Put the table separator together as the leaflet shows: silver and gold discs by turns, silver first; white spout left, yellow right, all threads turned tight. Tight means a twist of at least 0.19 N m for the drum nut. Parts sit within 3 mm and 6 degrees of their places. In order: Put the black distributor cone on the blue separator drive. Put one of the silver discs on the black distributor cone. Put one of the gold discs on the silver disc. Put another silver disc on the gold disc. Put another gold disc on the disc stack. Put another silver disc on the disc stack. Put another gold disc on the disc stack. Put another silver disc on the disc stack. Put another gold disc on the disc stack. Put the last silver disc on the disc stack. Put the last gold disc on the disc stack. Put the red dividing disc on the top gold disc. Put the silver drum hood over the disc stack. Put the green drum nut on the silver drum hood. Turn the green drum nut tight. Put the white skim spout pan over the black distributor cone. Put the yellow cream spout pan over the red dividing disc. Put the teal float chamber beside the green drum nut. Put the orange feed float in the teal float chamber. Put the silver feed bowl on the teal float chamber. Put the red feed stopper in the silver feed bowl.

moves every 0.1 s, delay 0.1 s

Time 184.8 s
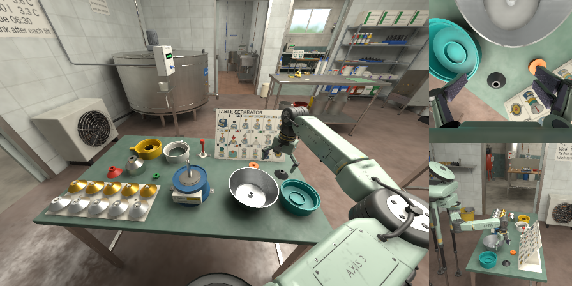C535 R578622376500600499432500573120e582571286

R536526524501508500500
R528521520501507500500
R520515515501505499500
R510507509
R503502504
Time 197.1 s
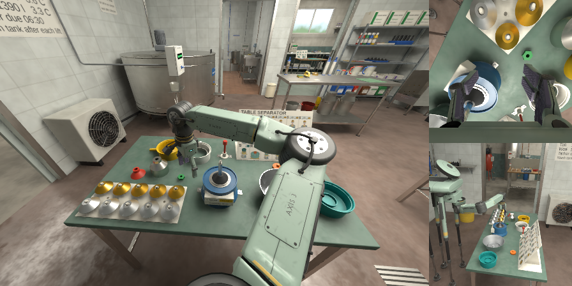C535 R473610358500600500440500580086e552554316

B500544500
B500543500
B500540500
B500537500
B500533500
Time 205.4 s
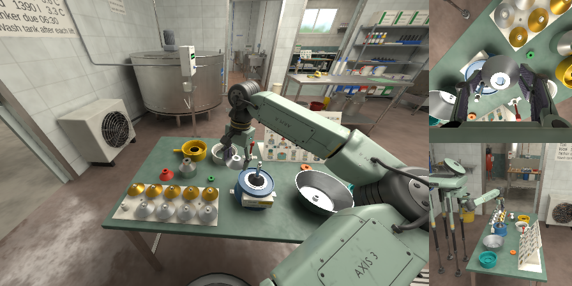C536 R526592351499600500427500569074e580555283

R552501507e507492476
R544508506e507501483
R531514505
R516519503
R505518501
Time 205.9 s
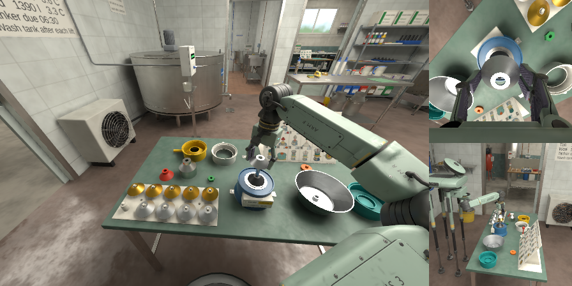C535 R545597354500600500427500569074e584556275

R500512500
hold
hold
hold
R500503500
R499506500
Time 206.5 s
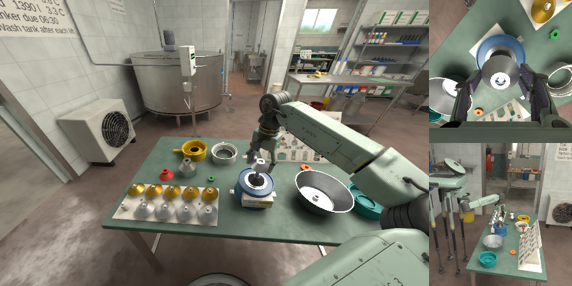C535 R545600355500600500427500569074e584558275

R499509500
R500510500
R500511500
R500510500
R500506500
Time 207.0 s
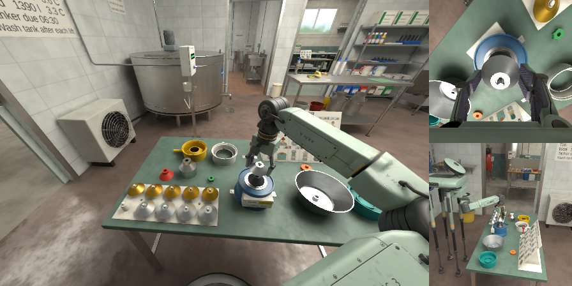C535 R545605355500600500427500569074e585560275

hold
hold
hold
R500497500
R500492500
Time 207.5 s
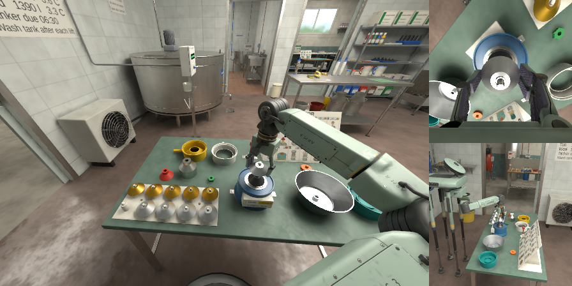C535 R545605355500600500427500569073e585560275

R500492500
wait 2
R500500500
hold
R500500500499500501500
R500501500498500502500
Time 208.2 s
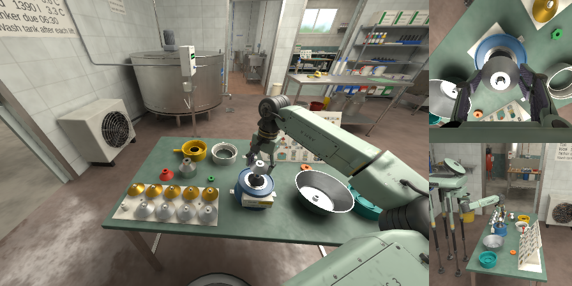C535 R545603354500600500427500569073e585559275

R500501500497500503500
R500501500497500503500
R500501500497500503500e498498504
R500502500497500503500e498494501
R500501500497500503500e497492502
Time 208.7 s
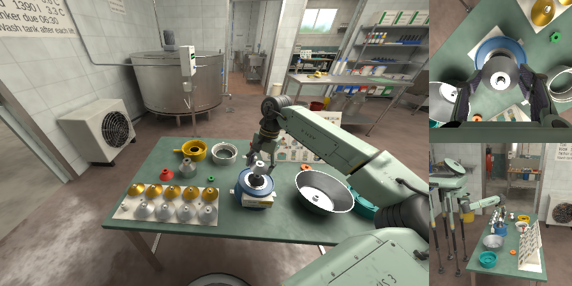C535 R545604354495600495427500569073e584560277

R500502500497500502500
R499505500e499498501
R500508500e500500500
R500506500e501501498
Re501502499
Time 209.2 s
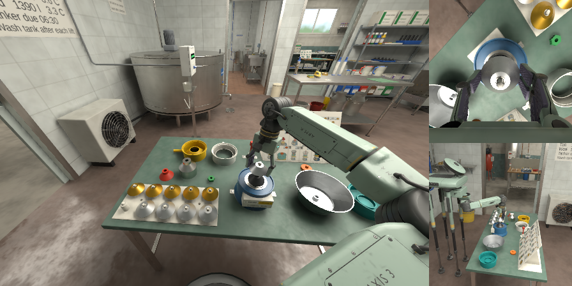C535 R545606355493599491427501569073e584558277

R500500500
hold
R500502500
R500510500
R500519500
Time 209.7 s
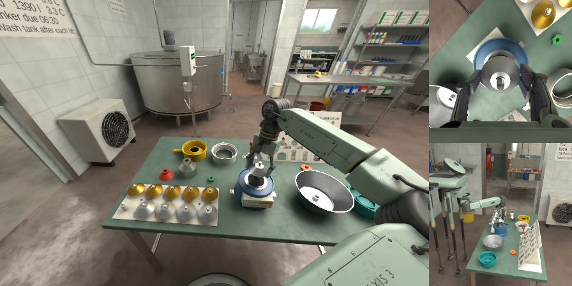C535 R545607355493599491427501569073e584558277

R500524500500500501500
R500524500
R500520500
R500513500
R500507500
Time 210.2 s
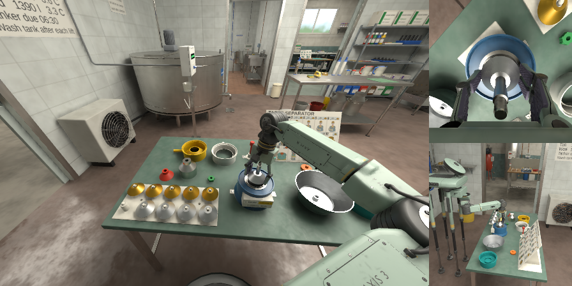C535 R545618355492599491427500569073e585564277

hold
hold
hold
R500499500500500500513
hold
hold
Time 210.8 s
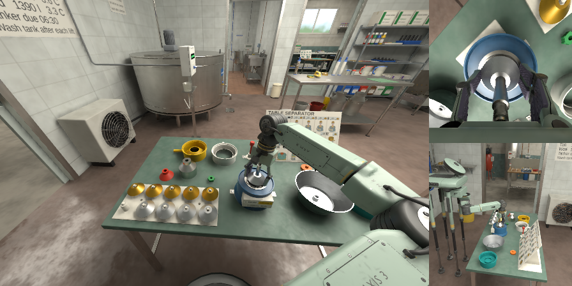C535 R545619355492599491427500569076e585565277

hold
hold
hold
R500493500
R500479500
R497464500
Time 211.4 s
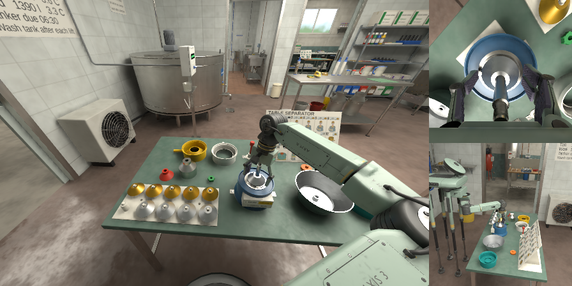C536 R545617354492599491427500569086e585563277

R491453500
R479452500500500499500
R466458501e486472511
R455468501501500499500
R450479501
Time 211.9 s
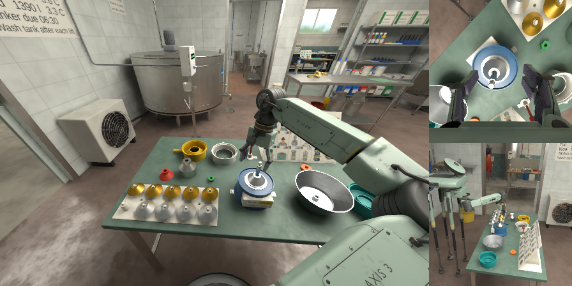C535 R535595355493599492427500569086e579550282

R446487501
R443494501501500499500
R443499501
R442502501e478497531
R443504501501500500500e478506534
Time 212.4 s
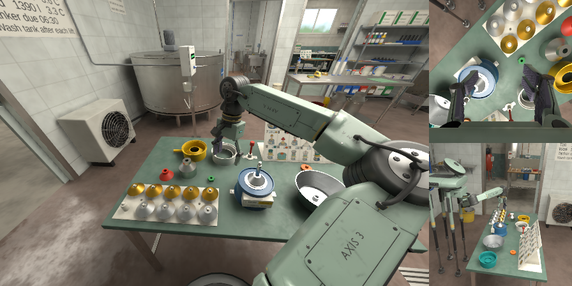C535 R506590355495600494427501569086e568545295

R443507501
R444508501501500500500
R443509501501500499500e468504533
R444511501e467512535
R444513501501499500500e464510532
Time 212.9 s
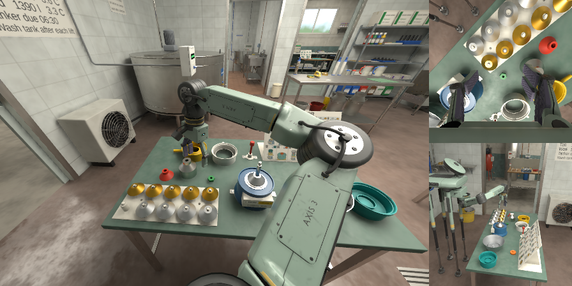C535 R476594355497600495427501569086e552548313

R445513501502499500500
R444514500502500500500
R445515501502500499500
R446517501
R446518501
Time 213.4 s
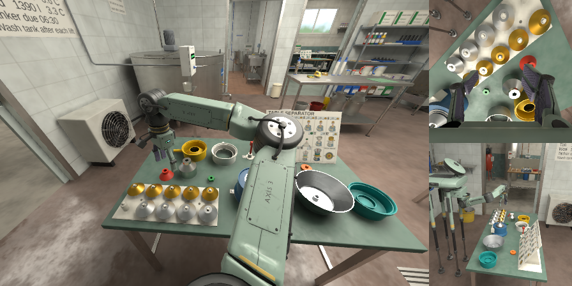C535 R447601355499600497427501568086e529549326

R447520501501500500500
R447523502502500500500
R449526502
R453532501501500500500
R458538501501500500500
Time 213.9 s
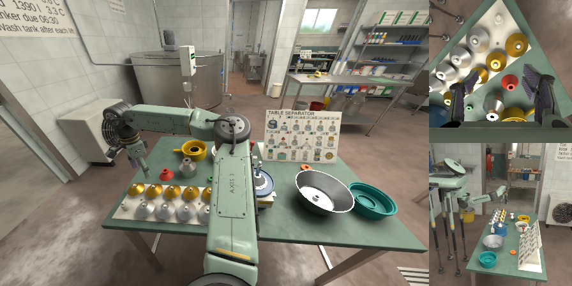C535 R419613355500600498427501568086e504555332

R468543501
R480549501
R491548501501500500500
R498538501
R501524500
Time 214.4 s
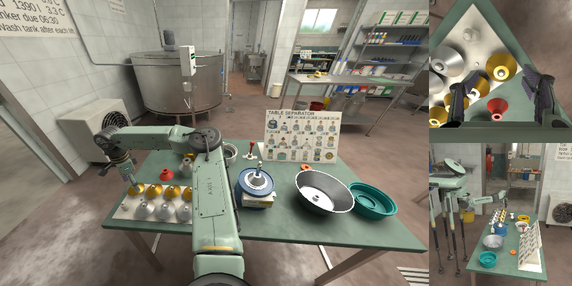C536 R407636355501600499427501568086e494567335

R501510501
hold
hold
hold
R501500500500500500484
hold
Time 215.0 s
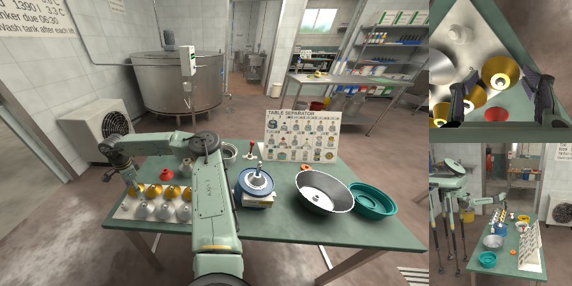C535 R407641355500600500427500568086e494568335

R500500500
hold
hold
hold
R500492500500500500494
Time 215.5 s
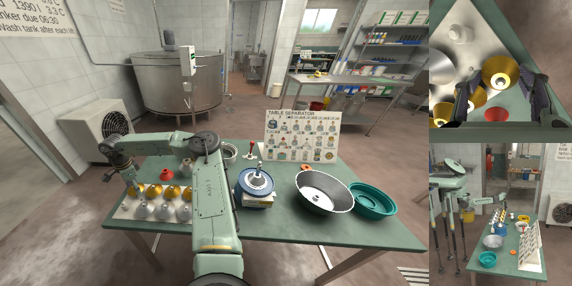C535 R407641355500600500427500568074e494568335

R500479500
R504464500
R512454500
R523453499
R535458499
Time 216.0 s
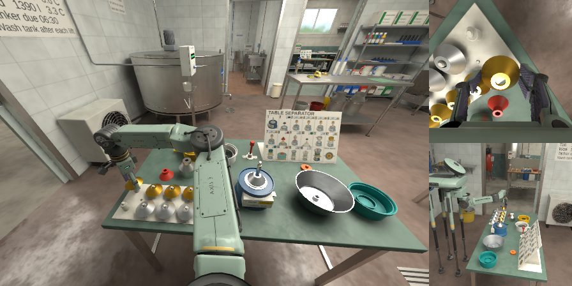C535 R410625355500600500427500568074e500559333

R545464500
R549472500
R552476499
R554480499
R556482499
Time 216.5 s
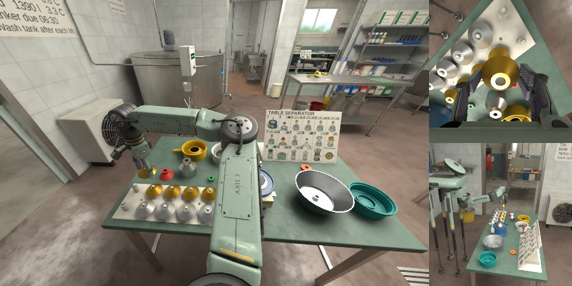C535 R434608355500600500427500568074e524550328

R556484499
R557486499
R556488499e545495475
R558489500e544496472
R556490499
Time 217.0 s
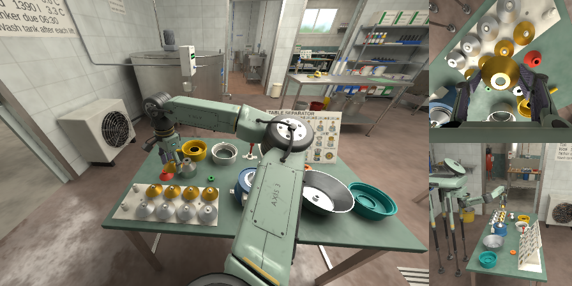C535 R464601355500600500427500568074e548548316

R558491499
R557491499
R557491500
R557491500
R557492499
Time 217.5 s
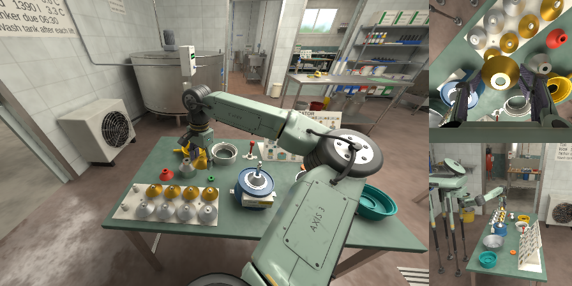C535 R493596355500600500427500568074e567550300

R558493499500501500500
R557494499
R556495499
R558496499
R558498499
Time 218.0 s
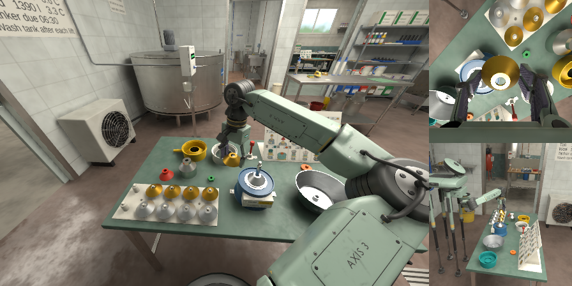C535 R524592354499600500427499569074e579554284

R551504499e511499474
R542511500e507492475
R527516500e505495483
R512520500
R503517500
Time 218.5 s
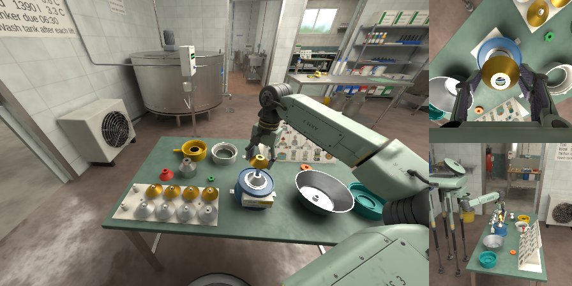C535 R545597354499600500427500569074e584555275

hold
hold
hold
R499503501
R499506501
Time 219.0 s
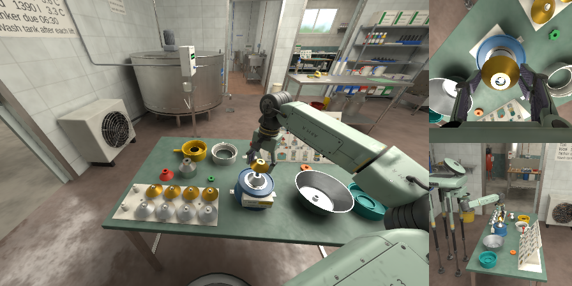C535 R545600354500600500427500569074e584556274

R500509501
R500509500
R500510500
R500510500
R500506500
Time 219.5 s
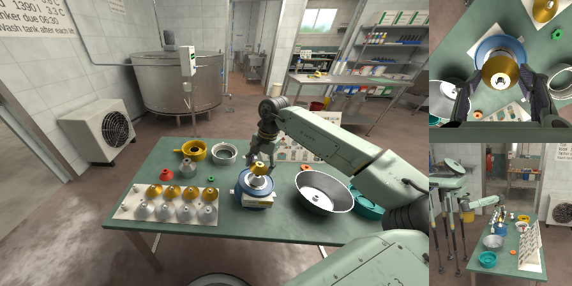C535 R545605354500600500427500569074e585559275

R500502500
R500500500
hold
R500502500
R500510500
R500519500
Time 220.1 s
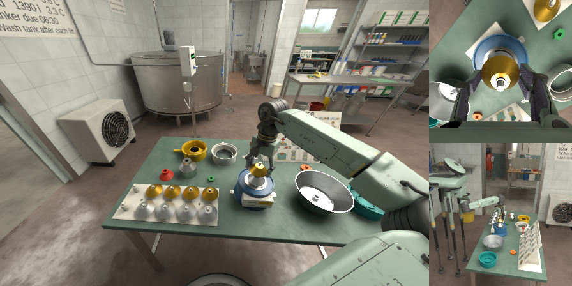C535 R545607354500600500427500569074e585560275

R500525500
R500526500
R500521500
R500513500
R500506500
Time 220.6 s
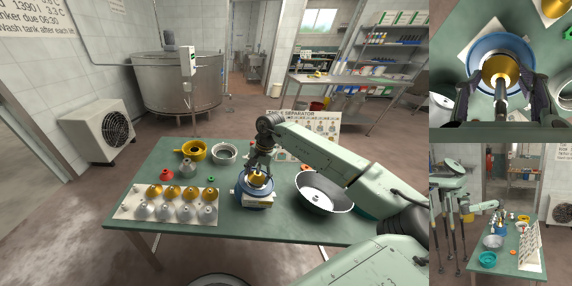C535 R545618354500600500427500569074e586565274

hold
hold
hold
hold
R500500500500500500512
hold
